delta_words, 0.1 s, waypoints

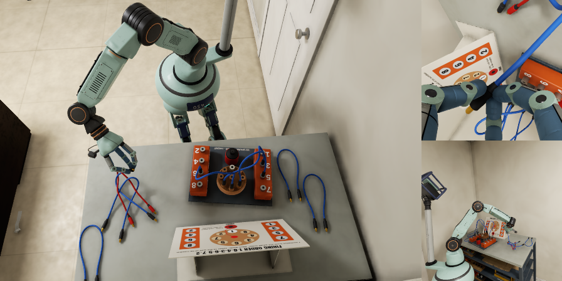R -288 998 447, 56 64 -53, 53 21 82, 5, tips 0 -15 144, 4 7 143, -6 6 141. Base. Camera 1213, 0 87 49, 100 0 0

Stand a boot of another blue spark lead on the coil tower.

R left 7 up 27 near 9 tipnear 1 cw 2 tipright 4 open 32t500532476i466477460m531480467 B500500500
